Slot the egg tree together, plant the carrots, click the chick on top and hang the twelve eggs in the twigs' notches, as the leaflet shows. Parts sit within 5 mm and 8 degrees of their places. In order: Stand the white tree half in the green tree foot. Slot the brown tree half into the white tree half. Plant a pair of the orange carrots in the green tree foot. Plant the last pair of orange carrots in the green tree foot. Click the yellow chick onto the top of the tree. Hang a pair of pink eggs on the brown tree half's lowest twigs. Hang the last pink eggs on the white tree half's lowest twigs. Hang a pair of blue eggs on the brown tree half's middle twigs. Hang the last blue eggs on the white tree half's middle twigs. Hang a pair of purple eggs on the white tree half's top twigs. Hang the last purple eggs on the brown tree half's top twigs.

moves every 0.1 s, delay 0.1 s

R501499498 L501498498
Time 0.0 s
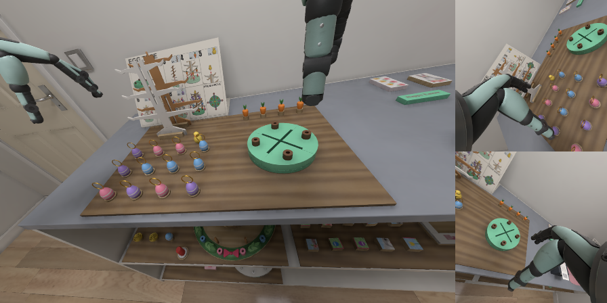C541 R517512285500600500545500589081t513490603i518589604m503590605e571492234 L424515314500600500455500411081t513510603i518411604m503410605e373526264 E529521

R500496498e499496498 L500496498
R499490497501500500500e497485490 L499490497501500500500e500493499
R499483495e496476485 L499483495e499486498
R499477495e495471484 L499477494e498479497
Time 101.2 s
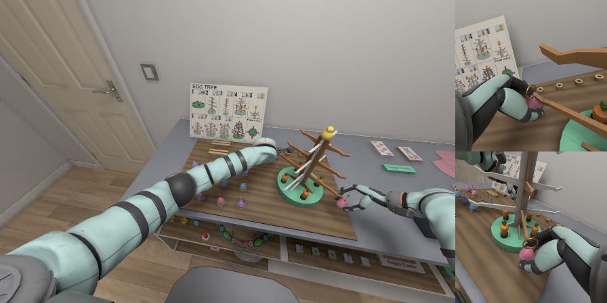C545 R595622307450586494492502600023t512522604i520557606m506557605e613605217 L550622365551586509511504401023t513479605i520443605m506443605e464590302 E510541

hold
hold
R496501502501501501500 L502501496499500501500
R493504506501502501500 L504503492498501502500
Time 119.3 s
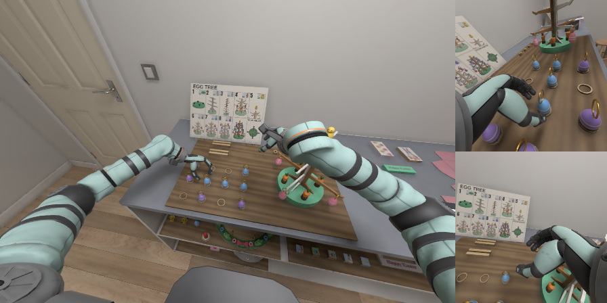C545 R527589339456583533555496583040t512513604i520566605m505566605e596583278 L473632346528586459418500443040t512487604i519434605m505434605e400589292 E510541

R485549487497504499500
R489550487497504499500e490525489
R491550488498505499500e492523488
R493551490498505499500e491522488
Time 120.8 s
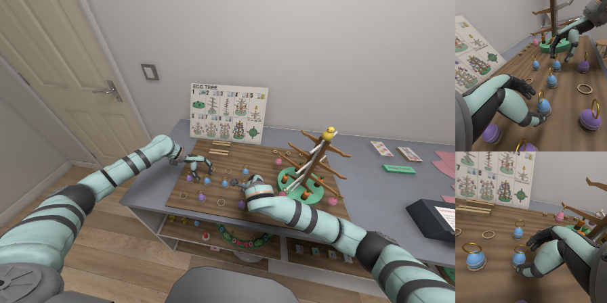C545 R518632333462587532565500576040t512513604i520566605m505566605e585605268 L473632346529586458418500443040t512487604i519434605m505434605e400589292 E510541

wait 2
R501498499
hold
R500499499 L501500498
R498505501 L503505495
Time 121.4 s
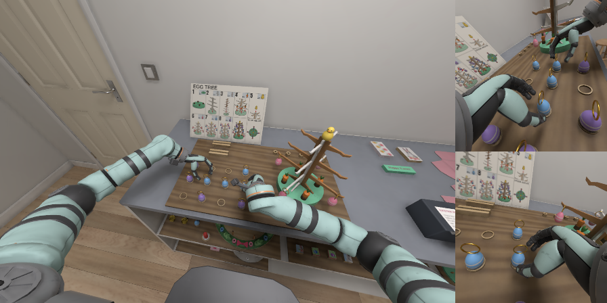C545 R518632333462587532565500576040t512513604i520566605m505566605e586605268 L473632346529586459418500443040t512487604i519434605m505434605e400589292 E510541

R496511503t500503500i500498500m500497500 L505510493t501497500i500502500m500503500
R495512503500501500500t500508500i500492500m500492500 L505512492t501491500i500508500m500508500
R495510503t500502500i500499500m500499500 L504511493t501498500i500501500m500501500
R497505501t500504499i500498500m500499499 L503505496t500496500i500502500m500501500
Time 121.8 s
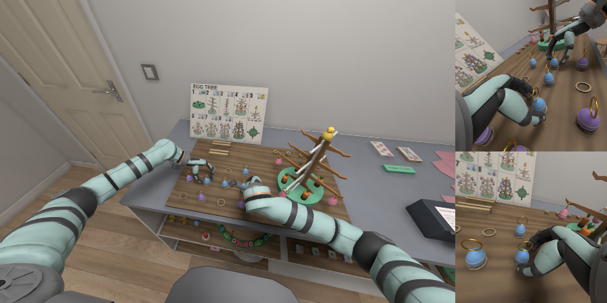C545 R516637334462587533565500576031t513517604i520562605m505561605e583606268 L475637344529586458418500443031t513483604i520439605m505439605e401592290 E510541

R500501500t500503500i500497500m500496500 Li500504500m500504500
R501499499m500495500 Lt500496500
Rt500503500i500496500 Lt500496500i500505500m500505500
Rt500503500i500496500m500497500 L500499498t500496500
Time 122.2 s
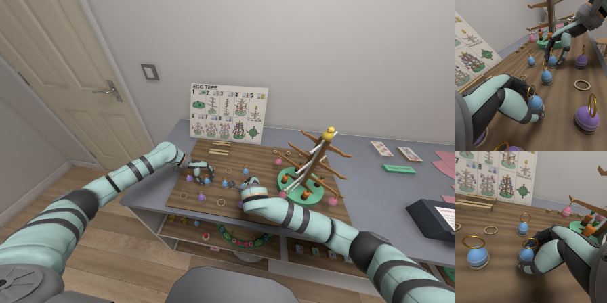C545 R515638335462587533565500576026t513520604i520559605m505558605e583606268 L475638343529586459418500443025t513480604i520442605m505442605e401592290 E510541

Ri500499500m500498500 Lt500498500i500501500
R500497499 L501497499t500498499m500502499
R500488499500498500500t500504499i499499500m500497499 L502488499500499501500t500496499i500502499m500504499
R500476499499496501500e505491507 L505478500500496501500
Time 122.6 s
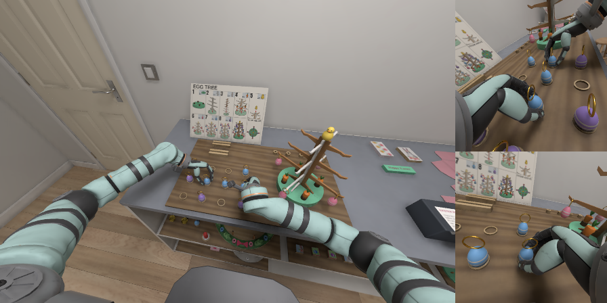C545 R515638335462587532565500576024t513521604i520558605m505557605e583605268 L475638343528586458418500443023t513479604i520444605m505443605e401591291 E510541

R498464498497492502500e509484511 L517470503500491501500m500503499
R496456496495487502500e511480514 L530467508499486501500
R498452495494484503500e513476515 L540469511499485501500i500501500
R500451493493484503500e515473515 L545473513499486501500
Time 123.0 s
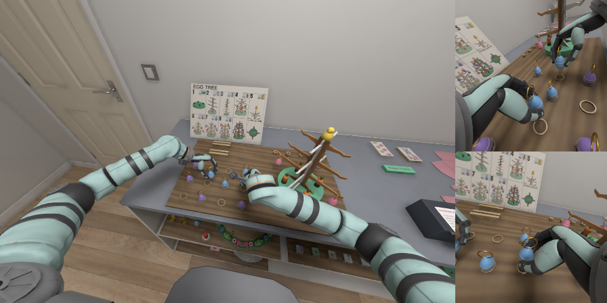C545 R514622334456587522553506585023t513521604i519557605m505557605e588597274 L485626346533587462428497431022t513479604i520444605m505444605e403585296 E510541

R505450490493484503500 L547475515499486501500
R511450487494483502500 L548477515499487500500
R518453484495483502500 L548479516500487500500
R525456482496484502500 L549480516501488500500
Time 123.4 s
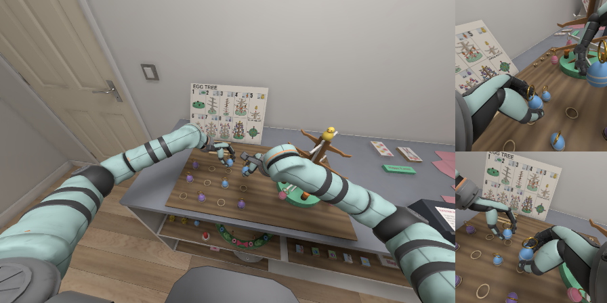C545 R517600328450587502530515594023t513521604i519557605m505557605e597585277 L505616353539586468443495418022t513479604i520444605m505444605e417581306 E510541

R531460481497486501500 L550481514502488499500
R535464480499487500500 L551483512502488499500
R538469479500488500500e532484476 L551484509502487499500
R541473479500488500500e531488471 L552485506502486500500
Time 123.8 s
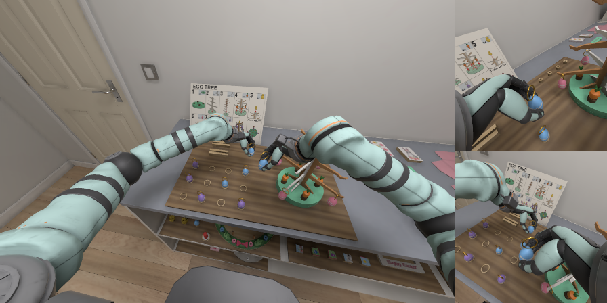C545 R530584320450586490510518598023t513521604i519557605m505557605e612575269 L527608360545586476459496409022t513479604i520444605m505444605e436576312 E510541

R542476479501489500500e530489467 L552486502503486500500
R544479479501491500500e528492463 L551489498503485500500
R546484479502492500500e525495458 L540493493502486500500
R546488479502493500500e521499457 L526498490502489500500
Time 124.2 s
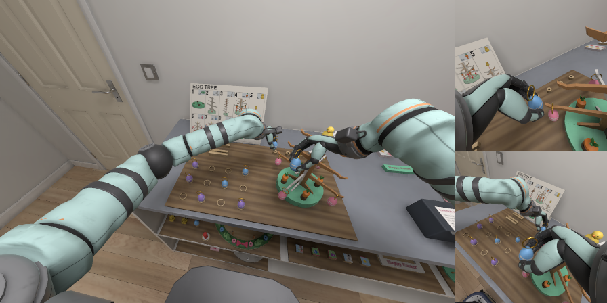C545 R549575311452586484495515599023t513521604i519557605m505557605e624571252 L550603361549587489479499402022t513479604i520444605m505444605e457572312 E510541

R546493480502494500500e516503456 L512500493501494500500
R547498482503495500500e512508455
R547505484503496500500e507514457 L498499499
R547512485503498500500e501520461
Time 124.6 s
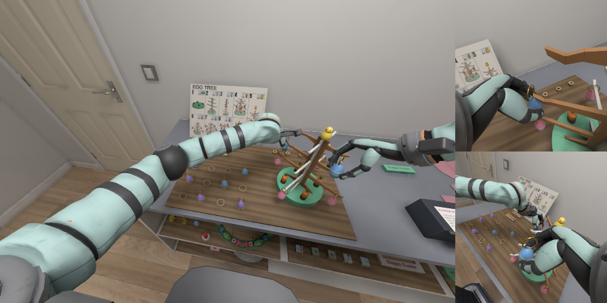C545 R570573303453587485486510599023t513521604i519557605m505557605e629575233 L555604360549587493487500401022t513479604i520444605m505444605e460573311 E510541

R547519488503500500500e495526466 L499498499
R544526493503501500500e491530473
R536534501503502501500e486533484
R526540510502502501500e483534494
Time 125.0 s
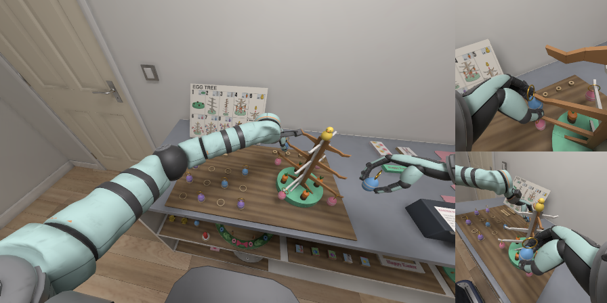C545 R590583299451587490486504599023t513521604i519557605m505557605e625588221 L555604360549587493487500401022t513479604i520444605m505444605e460573311 E510541

R510541520501502500500e480532509
R496537527501502500500
R489528526501501500500
R487518520
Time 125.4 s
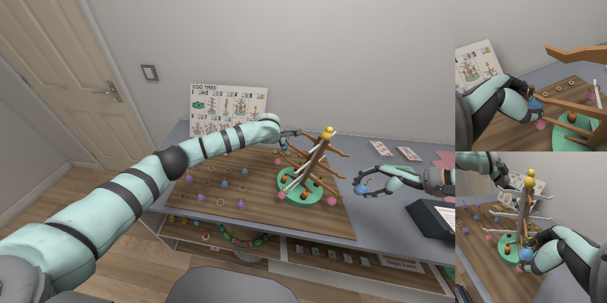C545 R593600308449586493488501599023t513521604i519557605m505557605e617600226 L555604360549587493487500401022t513479604i520444605m505444605e460573311 E510541

R492509511
hold
hold
hold
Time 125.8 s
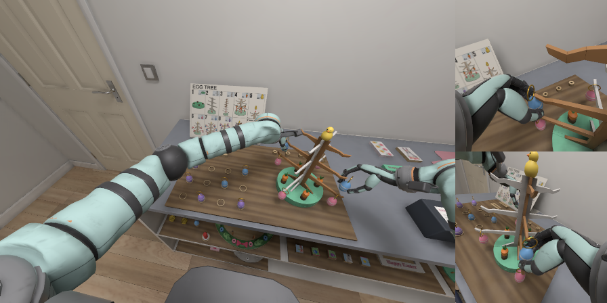C545 R591603313449586493488501599023t513521604i519557605m505557605e616601229 L555604359549587493487500401022t513479604i520444605m505444605e461573311 E510541

hold
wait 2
R498498499 L498499499
R497499499 L497499499
Rt499503499i501499499
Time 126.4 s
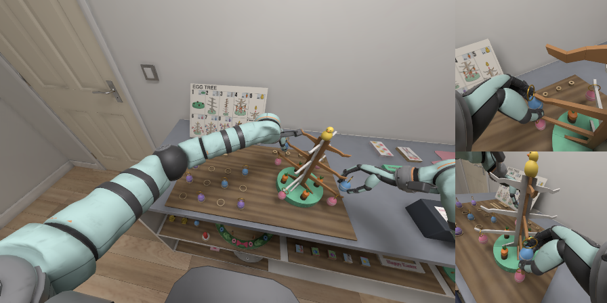C545 R591604313449586493488501599023t513521604i519557605m505557605e616601229 L555604360549587493487500401022t513479604i520444605m505444605e460573311 E510541

hold
R499498499
hold
R497499501 L500499497
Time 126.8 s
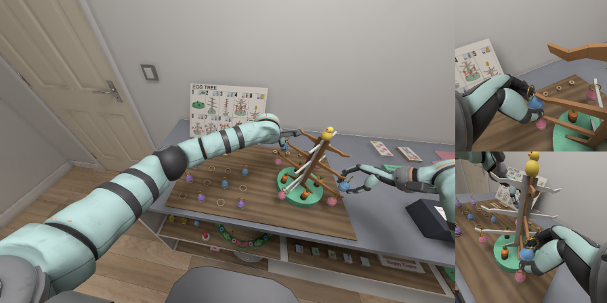C545 R590604313449586493488501599023t512521604i521557605m505557605e616601229 L554604360549587493487500401022t513479604i520444605m505444605e460573311 E510541

R494502505501501500500 L503501493501501500500
R493504507502502500500 L505504490501502500500
R493504508502502500500 L506504489500502500500
R493505507 L504504491
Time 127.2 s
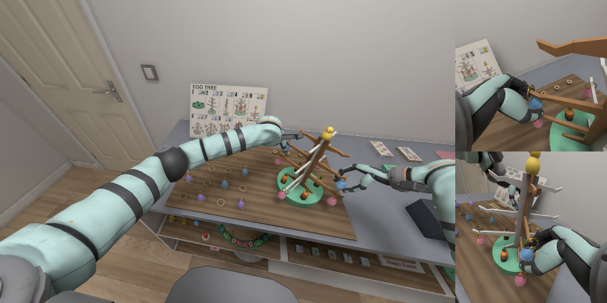C545 R589606315449586495490500599023t512521604i521557605m505557605e613604231 L556606357549587493485500401022t513479604i520444605m505444605e461574310 E510541

R495506504501501500500e490509505 L502506494500501501500
R497505502501501500500e492508503 L501505496
Rt501503500 L500501497
hold
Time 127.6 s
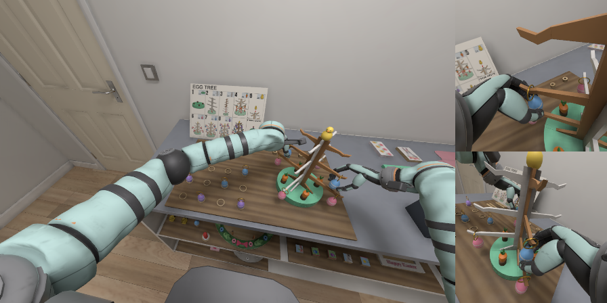C545 R587608318449586497491498600023t512521604i521557605m505557605e611606231 L558608355548587492484500401022t513479604i520444605m505444605e462575310 E510541

hold
hold
hold
Rt500502500m500499500 Lt500498500m500501500
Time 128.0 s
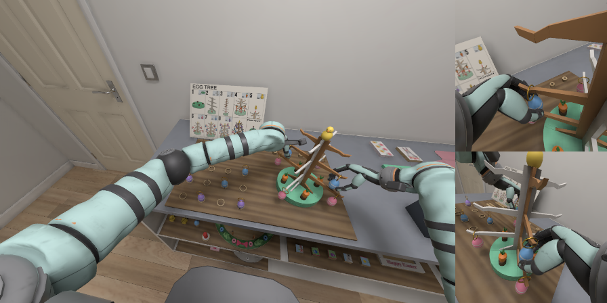C545 R587608318449586497491498600023t513521604i521557605m505557605e611606231 L558608355548587492484500401023t513479604i520444605m505444605e462575310 E510541

Rt500499500i500501500m500501500 Lt500501500i500499500m500499500
hold
Rt500498500i500502500m500502500 Lt500502500i500498500m500498500
Rt500498500i500503500m500502500 Lt500502500i500497500m500498500
Rt500496500i500504500m500504500 Lt500504500i500496500m500496500
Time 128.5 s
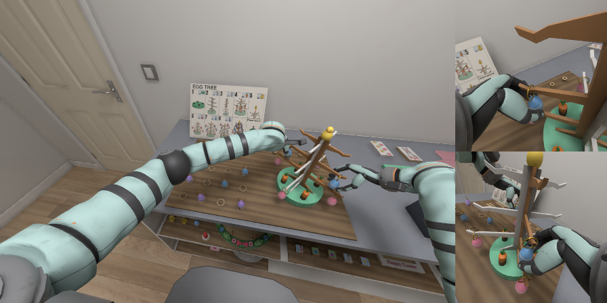C545 R587608318449586497491498600026t513520604i521559605m505558605e611606231 L558608355548587492484500401026t513481604i520443605m505442605e462575310 E510541

Rt500496500i500504500m500505500 Lt500504500i500495500m500494500
Rt500496500 Li500496500
Ri499502501 Li500497500
Lt500501500
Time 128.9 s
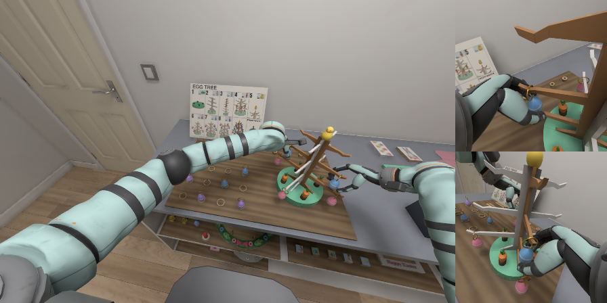C545 R587608318449586497491498600036t512515604i520563605m505563605e611606231 L558608355548587492484500401036t513485604i520437605m505436605e462575310 E510541

hold
hold
R500496499 L498497499
R505487499 L493487500
R511477500t500498500i500502500m500502500 L486479500501499499500t500502500i500498500m500499500
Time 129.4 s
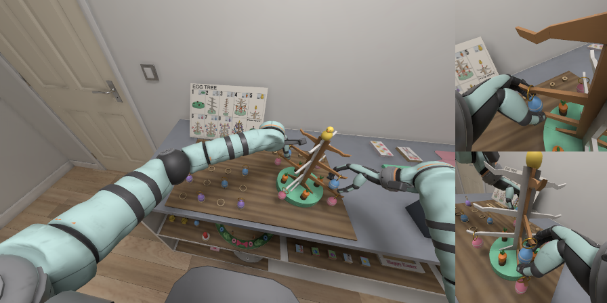C545 R588606318449586497491498600037t512515604i520564606m505564605e612605232 L557606355548587492484500401037t513485604i520436605m505436605e461574310 E510541

R516467503501502498500 L476484497503495496500
R518459508502504496500e516476514 L467493493504491493500
R516454514504506494500e513475520 L457501489505489491500
R511453522506507491500e509474525 L449508487505489491500
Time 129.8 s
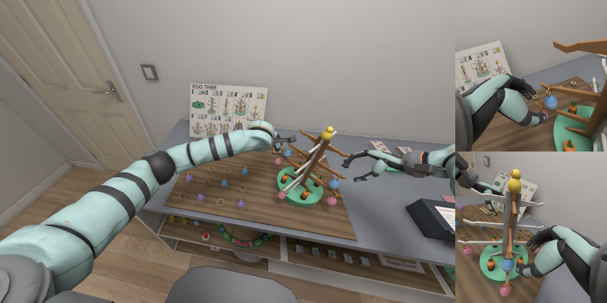C545 R596590322453588502497495600040t512513604i520566606m505566605e619594237 L543602353556583504496507400040t513487604i520435605m505435605e445581311 E510541

R501456529507508489500e504475531 L446510486504490492500
R492460533508509488500e499477535 L447510486502492493500
R481466536507510489500e493479539 L447510487501493495500
R471472537504510490500e487480543 L447510487501493496500
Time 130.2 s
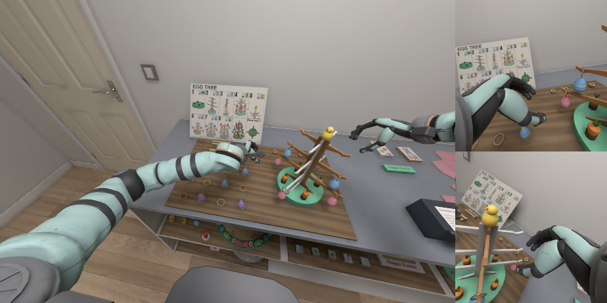C545 R595573337470594516508486599040t512513604i520566606m505566605e619583252 L521607348563576515510511401040t513487604i520434605m505435605e423591303 E510541

R463479536502510492500e481482544 L447512487501494497500
R457486533501509494500e476484543 L448515486500495498500
R453492530499509496500e471485541 L452520483500495499500
R451497527498510497500e467487539 L456526482501494499500
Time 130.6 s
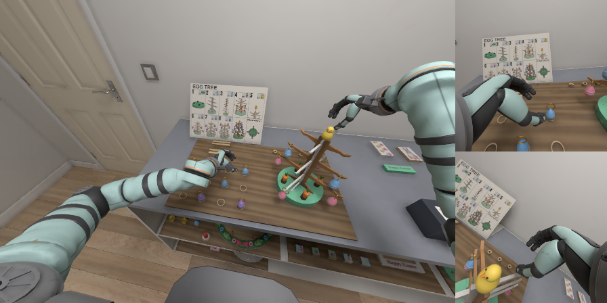C545 R578567352482597519521485597040t512513604i520566606m505566605e610575271 L499614341564574521519512403040t513487604i520434605m505435605e403594290 E510541

R449503524497511498500e463490536 L465534481503492499500
R449510521496512498500 L476540482504492499500
R449517517496514499500 L492536490504493499500
R451522512496515500500 L504528497503494499500
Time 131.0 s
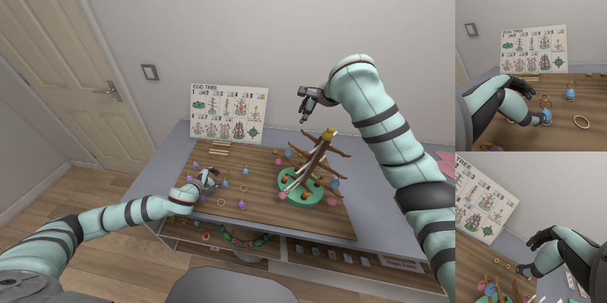C545 R557572362488598515538490592040t512513604i520566606m505566605e594571285 L488630336563571532530516406040t513487604i520434605m505435605e398603276 E510541

R454529508495515500500 L505515499
R458534503495516499500 L502504499501499499500
R461537498496517499500
R465541494496518500500 L500498499500500500500
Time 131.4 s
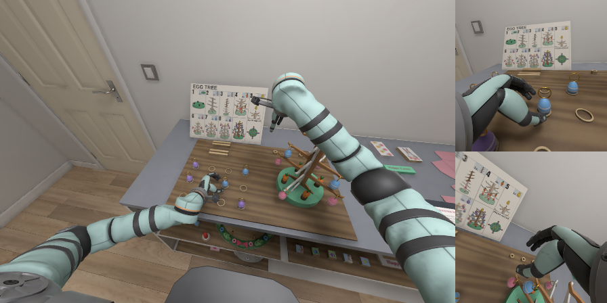C545 R538587364492599510560497580040t512513604i520566606m505566605e575574291 L490634336563569535533517407040t513487604i520434605m505435605e400607273 E510541

R469543491496518500500
R473545489496518499500e469509501
R477547488496518499500e472507499
R480546487496518499500e469510496
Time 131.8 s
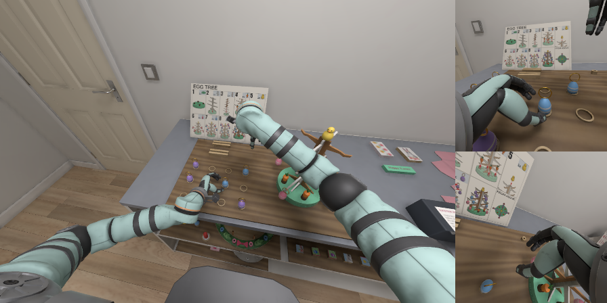C545 R526607360495600505580501560040t512513604i520566606m505566605e561579291 L490634336563570535533517407040t513487604i520434605m505435605e400607273 E510541

R482547486496518499500
R484546487497517498500
R489537491498514498500e471498497
R495526494498510498500e479491500
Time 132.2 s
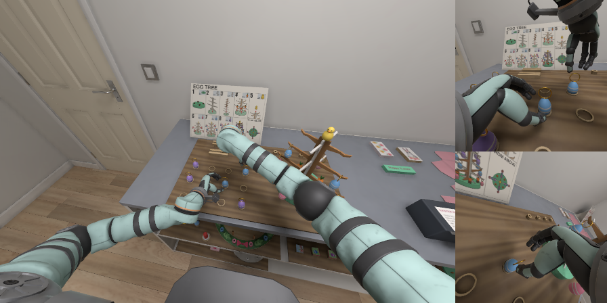C545 R519628356499600501593500538040t512513604i520566606m505566605e547582289 L490634336563570535533517407040t513487604i520434605m505435605e400607273 E510541

R499513496499505499500
R501502498500502500500
hold
hold
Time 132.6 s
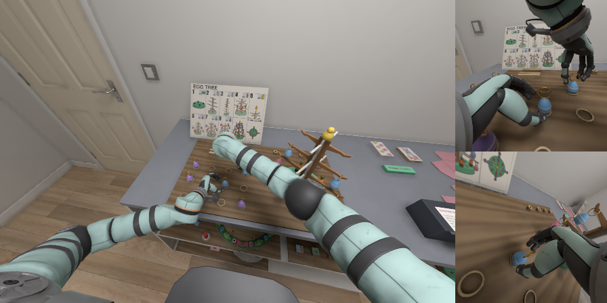C545 R518631355500600500594500533040t512513604i520566606m505566605e543581289 L490634336563570535533517407040t513487604i520434605m505435605e400607273 E510541

hold
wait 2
R502498498 L502499499
R503498497 L503498499
L502498499
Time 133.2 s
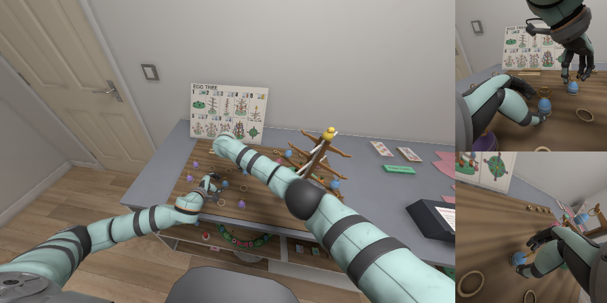C545 R519631355500600500594500533040t512513604i520566606m505566605e544581289 L490634336563570535533517407040t513487604i520434605m505435605e401607273 E510541

hold
hold
R500505499 L505504502
R500512499t500503500i500497500m500497500e497496501 L509509504t500497500i500502500m500503500
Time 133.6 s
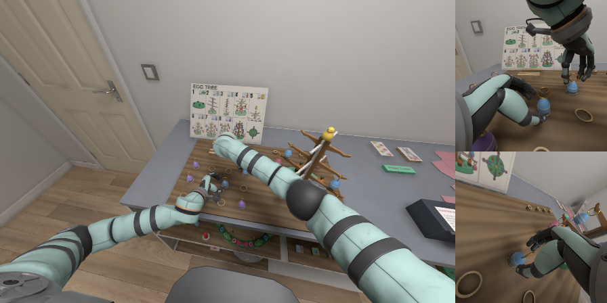C545 R519632355500600500594500533040t512513604i520566606m505566605e544581289 L490634336563570535533517407040t513487604i520434605m505435605e402608273 E510541

R501514498t500509500i500491500m500491500e497494502 L511509504t500495500i500508500m500505500
R502512499t500503500i500498500m500499500e497495501 L510508504t500495500i500510500m500505500
R501505499t501505499i500498499m500498499e497497500 L505504502t500495500i500504500m500505500
Rt500503500i500495500m500495500e499499500 Lt500496500i500504500m500505500
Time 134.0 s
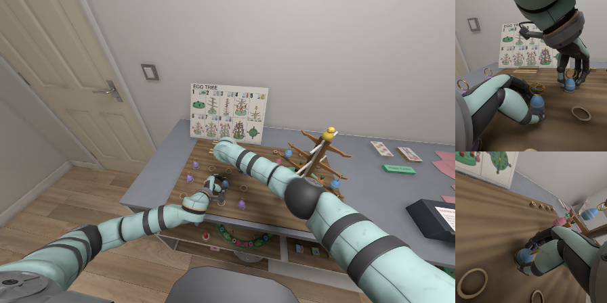C545 R519638355500600500594500533030t512518604i520561606m505561606e542579289 L494639338563570535533517407029t513483604i520442605m505440605e405610274 E510541

R501498498i500495500m500495500 Lt500496500m500504500
Rt500502501i500495500m500495500 Lt500496500
Rt501500500i500499500m500499500 Lt500497499i500501499m500501499
Rt500503499i500499499m500499499 L501499499t500497499
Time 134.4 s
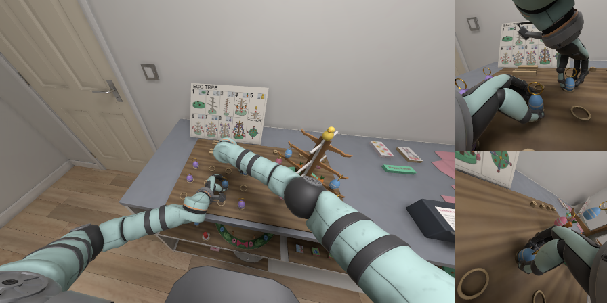C545 R519638355500600500594500533024t513520605i520556605m505556605e543579290 L494639338563570535533517407024t513480605i520443605m505444605e405610275 E510541

R501497498 L501497499t500495499i499503499m500503499
R501490498500498500500t500505499i500497499m500498499 L501488498500501500500e498495506
R501484499500496500500i500497500m500497500 L503479497500502501500e497491510
R503483501500491500500 L513473492500506502500
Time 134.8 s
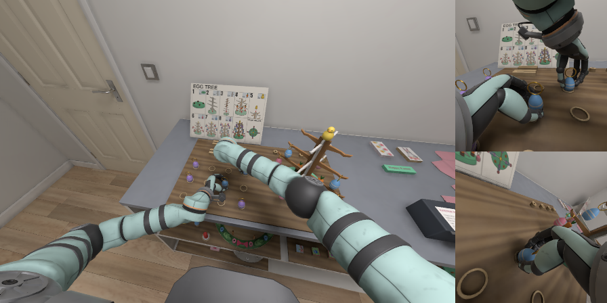C545 R519635355500600500594500535022t513521604i520556605m505557605e545579290 L495636338563570534532517407023t513479604i520443605m505445605e405608276 E510541

R504483504500485499500e520494505 L523470486500510502500
R506481508500482499500e521490506 L532473481499511502500
R508476512500482499500 L538476478499510503500
R511471515500482499500 L540478478499511503500e527500518
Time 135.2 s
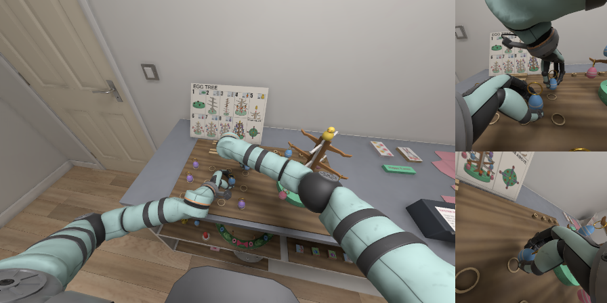C545 R520628358502600500583499556022t513521604i520555605m505556606e555575293 L506625332565572525518517403023t513479604i520443605m505445605e411607283 E510541

R513467518500481498500 L540479479499513502500e527496521
R515464521501481498500 L541478482499514501500e527492523
R517462521501482498500 L542478485499515500500e528487524
R520461521500482498500 L543477488498516499500e527483525
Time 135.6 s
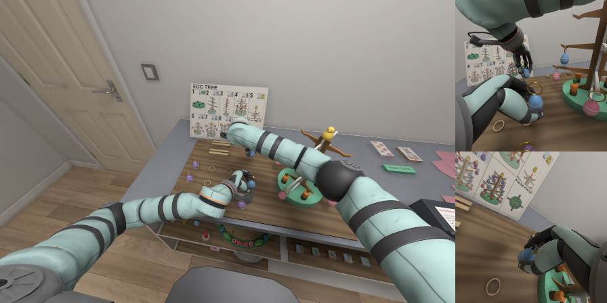C545 R526614367505600501564496577022t513521604i520555605m505556606e563567295 L523616323566574511498516401023t513479604i520443605m505445605e423604292 E510541

R523461521500482498500 L543476490498517499500e527480525
R525462519501481498500 L542478493499517499500e527478524
R527464516501481498500 L539480496499516498500e524477521
R530468512500481498500 L529486499498513498500
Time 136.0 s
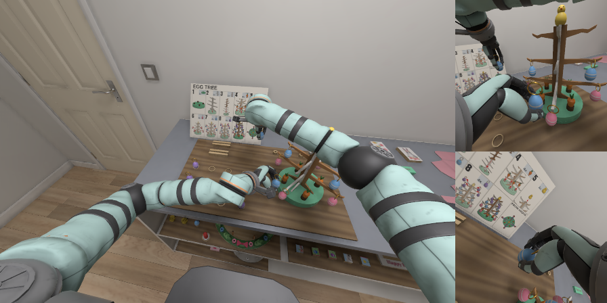C545 R536597377507600503539494592022t513521604i520555605m505556606e573558295 L542607319567574493474514405023t513479604i520443605m505445605e436595302 E510541

R532471509500482499500 L518493501499510499500
R533476505500482499500 L508496502
R534479502500481499500
R536483498500481500500 L500498499
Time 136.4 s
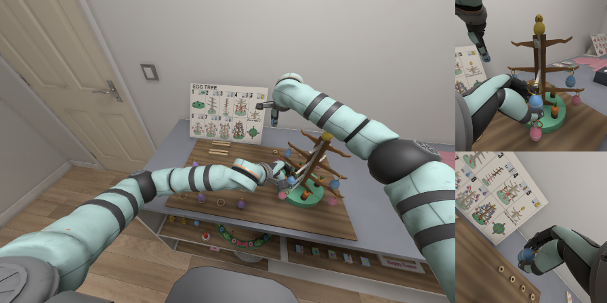C545 R550586381508600505512494599022t513521604i520555605m505556606e585554292 L549604319566573484463513408023t513479604i520443605m505445605e438591305 E510541

R536488495499481500500
R537492492499481500500
R537495490499482500500
R535499488498482500500
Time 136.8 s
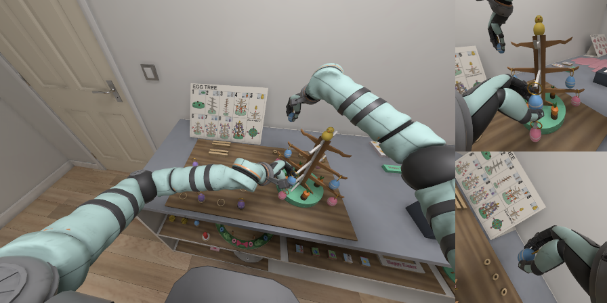C545 R567582379506600506483495598022t513521604i520555605m505556606e597555286 L549604319567573484463513408023t513479604i520443605m505445605e438591305 E510541

R534503486498481500500
R532506485498481501500
R531508484498481501500
R529511482498481501500
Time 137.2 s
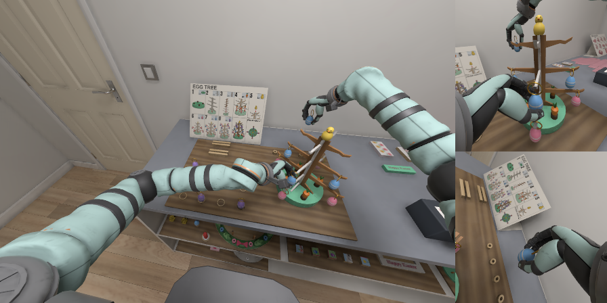C545 R582584373504600505456497590022t513521604i520555605m505556606e605558280 L549604319567573484463513408023t513479604i520443605m505445605e438591305 E510541

R526514481498482500500
R523515481498482500500
R520516481497481501500
R515517481497481500500
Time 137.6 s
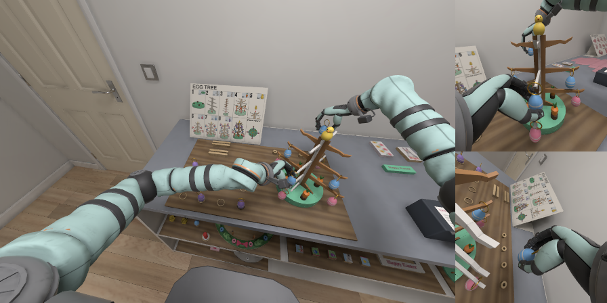C545 R594591365501600503432499573022t513521604i520555605m505556606e608562277 L549604319567573484463513408023t513479604i520443605m505445605e438591305 E510541

R510518480498482500500
R505518480498482500500
R500516481498482500500
R495512484499485500500 Lt501495499i500503500m500501500
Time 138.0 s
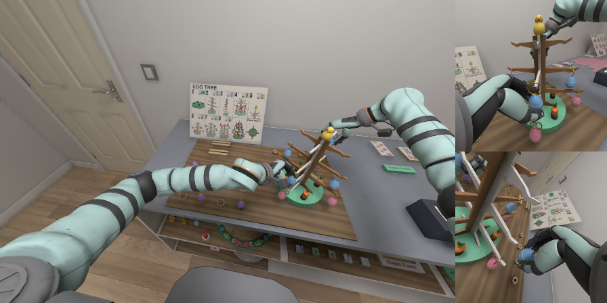C545 R598600357500600501414500551022t513521604i520555605m505556606e608566276 L549604319567573484463513408023t513479604i520443605m505445605e438591305 E510541

R492508488500489500500
R494504493499494500500
hold
hold
